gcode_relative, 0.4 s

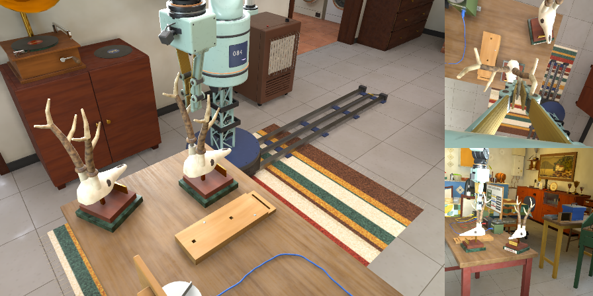R 687 -655 307, -3 2 -100, -99 -10 2, 9. Camera 1366 -1094 746, -63 50 -60, 63 78 -1

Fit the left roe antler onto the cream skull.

G91 G1 X-4.0 Y0.5 Z-7.7 A-0.2 B-1.2 C0.0 S0.3
